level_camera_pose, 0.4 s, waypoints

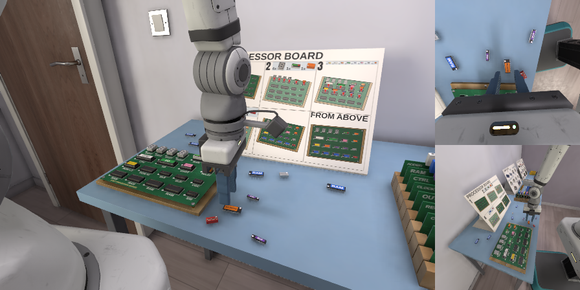R 3 278 363, 0 100 -1, -34 -1 -94, 29. Base. Camera 324, -3 44 90, 100 6 0
R501570341500600499466499406029 B500500500

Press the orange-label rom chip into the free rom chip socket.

R502571340500600499466499406029
